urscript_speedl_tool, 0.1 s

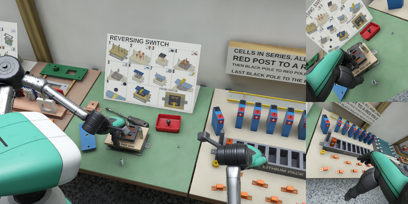R 218 858 585, 0 100 0, 68 0 73, 96, tips 15 -12 123, 21 106 124, 4 106 125, -13 107 122, -28 104 102. L -173 972 814, 1 100 -3, -36 -3 -93, 13, tips 15 -27 125, 15 -67 126, 6 -43 74, -10 -40 66, -21 -39 60. Base. Camera 1926, -4 69 72, 100 5 0

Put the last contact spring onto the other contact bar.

speedl(in_tool([0.000, 0.000, 0.000, 0.00, 0.00, 0.00]), a=5) # right
rq_move(0) # right
set_thumb([0.000, 0.000, 0.000]) # right
set_index([0.000, 0.000, 0.000]) # right
set_middle([0.000, 0.000, 0.000]) # right
set_ring([0.000, 0.000, 0.000]) # right
set_little([0.000, 0.000, 0.000]) # right
speedl(in_tool([-0.005, 0.032, 0.024, 0.08, -0.05, -1.15]), a=5) # left
rq_move(221) # left
set_thumb([0.000, 0.000, 0.000]) # left
set_index([0.000, 0.000, 0.000]) # left
set_middle([0.000, 0.000, 0.000]) # left
set_ring([0.000, 0.000, 0.000]) # left
set_little([0.000, 0.000, 0.000]) # left
set_base([0.000, 0.000, 0.00])
